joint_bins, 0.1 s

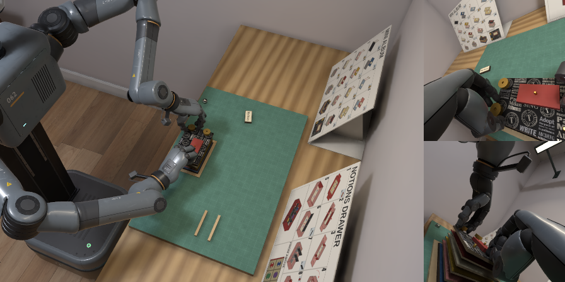R joints 71 41 -93 77 -129 -34 -149, 571 111 90, 27 76 -59, 20 55 81, 0, tips 23 44 80, 23 37 118, 6 44 75, -13 41 66. L joints 85 73 -102 129 49 -83 128, 531 214 93, 1 0 -100, -72 -70 0, 28, tips 17 -25 123, 26 -69 125, 6 -69 124, -13 -40 66. Torso joints 635. Base. Camera 921 -566 1205, -22 55 -81, 93 38 0

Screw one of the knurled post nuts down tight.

128 127 128 127 128 127 128 1 128 128 128 128 128 128 128 128 128 128 128 128 127 115 135 114 152 109 158 70 128 127 128 128 130 128 128 129 128 128 128 128 129 128 128 128
